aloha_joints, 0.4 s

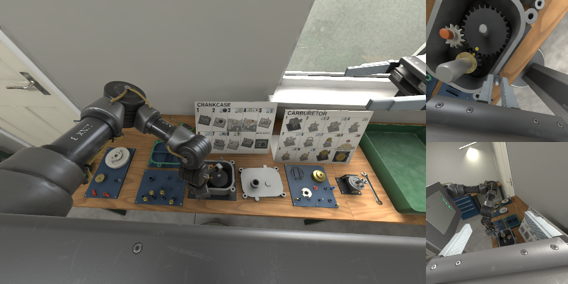R joints 37 71 -1 120 -57 48 -96, 411 -291 549, 10 97 -24, 99 -13 -8, 110. L joints 76 5 -118 119 -66 -30 -49, 318 53 89, 3 -10 -99, -94 -35 0, 17. Torso joints 875. Base. Head 3 56. Camera 121 3 750, 56 3 -83, 5 -100 0
[1.331, 0.091, -2.053, 2.081, -1.148, -0.519, -0.859, 0.15, 0.641, 1.231, -0.010, 2.089, -0.996, 0.840, -1.668, 1.00, 0.875, 0.000, 0.000, 0.000, 0.051, 0.979]

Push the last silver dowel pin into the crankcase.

[1.350, 0.090, -2.044, 2.104, -1.162, -0.507, -0.832, 0.20, 0.640, 1.232, -0.010, 2.089, -0.996, 0.840, -1.668, 1.00, 0.875, 0.000, 0.000, 0.000, 0.050, 0.978]
